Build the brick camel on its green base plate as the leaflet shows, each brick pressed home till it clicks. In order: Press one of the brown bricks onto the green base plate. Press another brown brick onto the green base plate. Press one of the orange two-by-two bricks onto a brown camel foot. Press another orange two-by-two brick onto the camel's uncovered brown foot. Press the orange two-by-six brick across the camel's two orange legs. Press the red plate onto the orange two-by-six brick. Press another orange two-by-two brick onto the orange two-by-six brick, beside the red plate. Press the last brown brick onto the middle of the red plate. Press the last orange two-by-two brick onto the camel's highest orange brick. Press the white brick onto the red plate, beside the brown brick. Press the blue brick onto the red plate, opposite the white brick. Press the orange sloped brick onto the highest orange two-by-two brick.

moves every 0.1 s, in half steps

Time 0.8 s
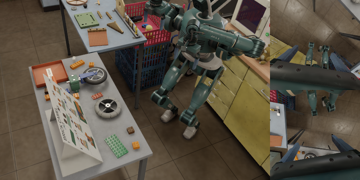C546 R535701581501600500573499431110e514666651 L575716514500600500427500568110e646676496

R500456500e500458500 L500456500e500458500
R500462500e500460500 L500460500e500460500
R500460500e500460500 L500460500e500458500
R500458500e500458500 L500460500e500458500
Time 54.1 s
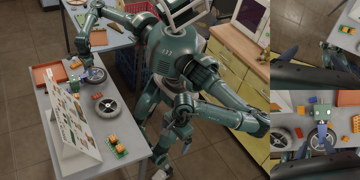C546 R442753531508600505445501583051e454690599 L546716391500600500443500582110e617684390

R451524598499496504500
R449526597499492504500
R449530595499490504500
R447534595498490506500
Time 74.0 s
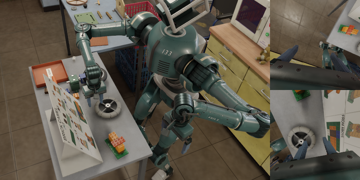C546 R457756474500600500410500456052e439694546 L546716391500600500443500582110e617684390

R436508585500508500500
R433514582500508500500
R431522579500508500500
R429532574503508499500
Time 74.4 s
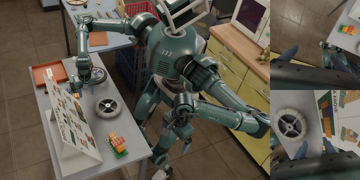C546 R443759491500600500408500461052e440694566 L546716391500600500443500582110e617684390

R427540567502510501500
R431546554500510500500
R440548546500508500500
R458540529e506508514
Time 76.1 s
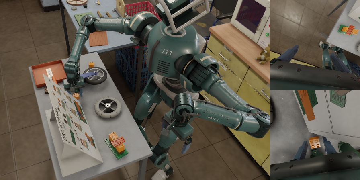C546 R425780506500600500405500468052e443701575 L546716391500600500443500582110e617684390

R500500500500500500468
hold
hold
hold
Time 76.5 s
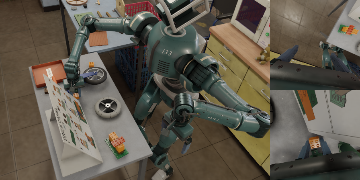C546 R425780506500600500405500468031e443701575 L546716391500600500443500582110e617684390

hold
hold
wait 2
R504482499
R510462495500504500500
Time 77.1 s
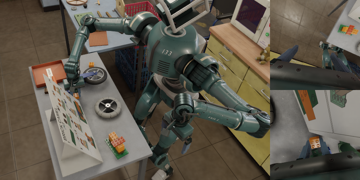C546 R426779506500600500405500468030e443701575 L546716391500600500443500582110e617684390

R532444478500508500500
R554440462500510500500
R567448439500500500500
R570460423500490500500e483488432
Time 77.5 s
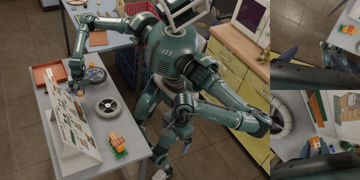C546 R435767498500600500404500472030e441697572 L546716391500600500443500582110e617684390

R567472412500482500500e484490417
R565478407500476500500
R563484405500472500500
R563484405498470499500
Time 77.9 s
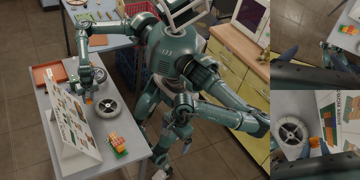C546 R449762479500600501410500456030e439696552 L546716391500600500443500582110e617684390

R563486405498472499500
R563488406500476500500
R565490405500484500500
R566492408
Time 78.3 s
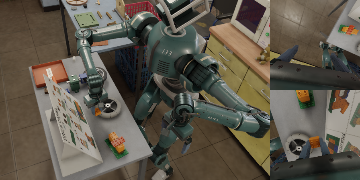C546 R463759459500600501419500442030e442697530 L546716391500600500443500582110e617684390

R569496406
R566498408498502499500
R563502411498504499500
R558506422498506499500
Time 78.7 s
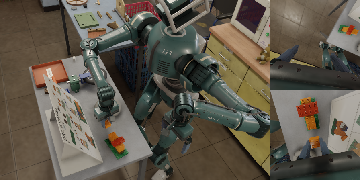C546 R477759439500600501418500442030e452698509 L546716391500600500443500582110e617684390

R543512442
R523514465
R509510486
hold
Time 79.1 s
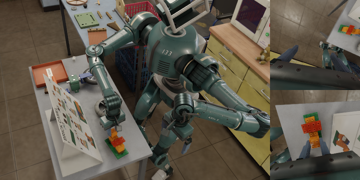C546 R483761430500600500417500444030e459699501 L546716391500600500443500582110e617684390

hold
hold
R500500500
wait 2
R500502500500502500500
R502506501
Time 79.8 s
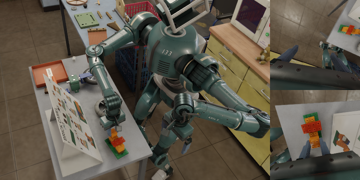C546 R483762430500600500417500444030e459699501 L546716391500600500443500582110e617684390

R502508501
R500506500
R500506500
R500508500
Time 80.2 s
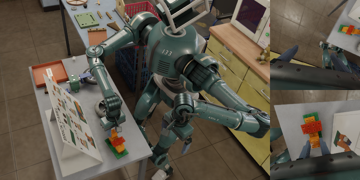C546 R483763430500600500417500444030e459700501 L546716391500600500443500582110e617684390

R500510500
R500514500
R499522502502500501500
R499530504504500499500
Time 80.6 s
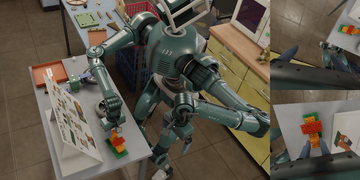C546 R483764430500600500417500444030e459701501 L546716391500600500443500582110e617684390

R499526504
R499526504
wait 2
R499514502502500501500
R500504500500500500513
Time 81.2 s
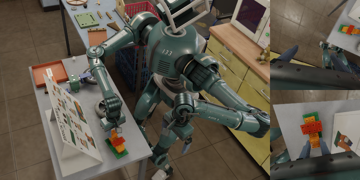C546 R483764430500600500417500444030e459701501 L546716391500600500443500582110e617684390

R500502500
hold
hold
hold
hold
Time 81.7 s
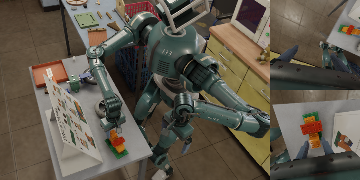C546 R483764430500600500417500444043e459701501 L546716391500600500443500582110e617684390

R497482501500498500500
R492462506500492500500
R477442520499474502500
R463434537501456503503
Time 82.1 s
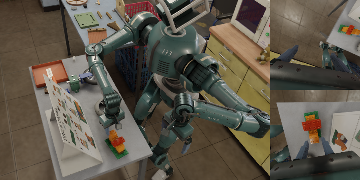C546 R481757432500600500422500437043e457697503 L546716391500600500443500582110e617684390

R452430546502444501500
R447432550502438501504
R442434551501440503500
R439436554501442503500
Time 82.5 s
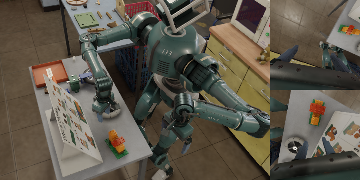C546 R470743443498600500455499411048e449689514 L546716391500600500443500582110e617684390

R436440558501446503500
R431440560501450503504
R427446561503458503500
R424452562503466503500
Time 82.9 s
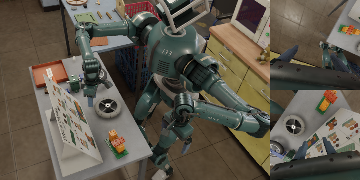C546 R456730455496600500490499401052e442682529 L546716391500600500443500582110e617684390

R419460565501474503500
R415466566501482503500
R412474567501490503500
R412482567502492501500
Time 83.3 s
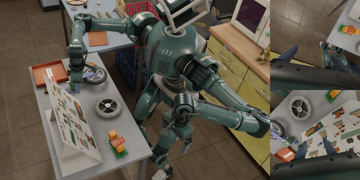C546 R438722469495600500504500400052e439680544 L546716391500600500443500582110e617684390

R411492571502492501500
R409498570499492502500
R411508571499492502500
R413516569502488501500
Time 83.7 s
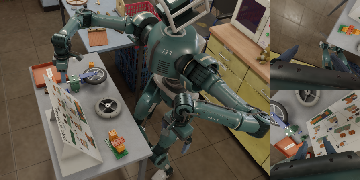C546 R420721484495600499511500401052e439681557 L546716391500600500443500582110e617684390

R415526570502486501500e503510545
R416536568500486500500e503510539
R421550565500488500500
R427562561500490500500
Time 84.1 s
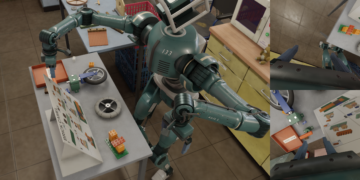C546 R402729499495600499520500402052e440684565 L546716391500600500443500582110e617683390

R435572553502492501500
R441582549502494501500
R447590542499496502500
R451592535499498502500
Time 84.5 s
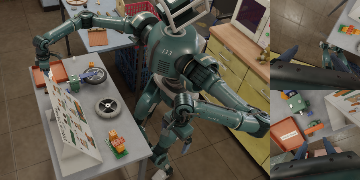C546 R390744508495600499524500403052e440691568 L546716391500600500443500582110e617684390

R459592531500500500500
R468586523
R478568516500502500500
R489542509
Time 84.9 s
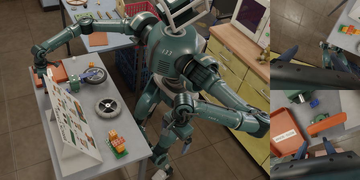C546 R382762514496600499525500403052e440698565 L546716391500600500443500582110e617684390

R495518503
hold
hold
R500500500
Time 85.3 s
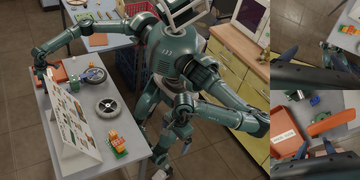C546 R381766515495600499524500403052e440699564 L546716391500600500443500582110e617684390

hold
hold
R504516501501500496500
R508532500502500492497
R508546500502500492500
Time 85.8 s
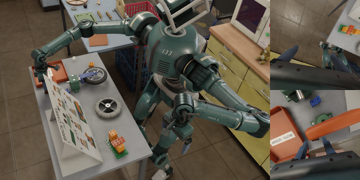C546 R382770515499600500524500403049e440701563 L546716391500600500443500582110e617684390

R504548501
R502544501501500498500
R500534500
R501520498
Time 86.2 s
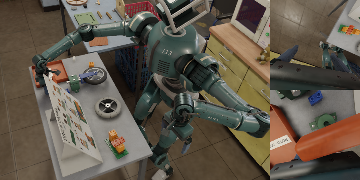C546 R382779515500600500524500403049e440705559 L546716391500600500443500582110e617683390

hold
hold
R499500502500500500471
hold
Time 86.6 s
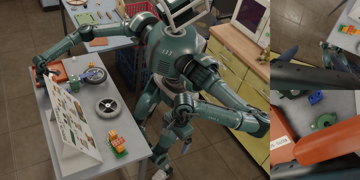C546 R382779515500600500524500403043e440705559 L546716391500600500443500582110e617683390

R500500500
hold
hold
hold
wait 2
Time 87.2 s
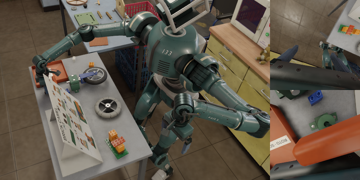C546 R382779515500600500524500403030e440705559 L546716391500600500443500582110e617684390

R501482498
R504460495500502500500
R509430486500506500500
R513410477500508500500
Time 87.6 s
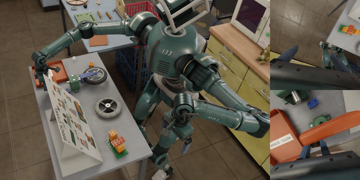C546 R384769513500600500521500402030e440702561 L546716391500600500443500582110e617684390

R518396470500510500500
R520394469500510500500
R523394465500512500500
R525396466501514498500
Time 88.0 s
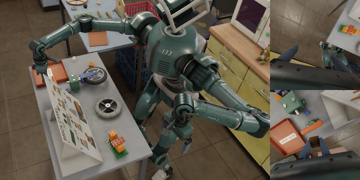C546 R388746506500600500513500401030e439693562 L546716391500600500443500582110e617683390

R528396463501514498500e498452485 Le498500499
R533398462500516500500
R541402456500522500500
R550410455500526500500
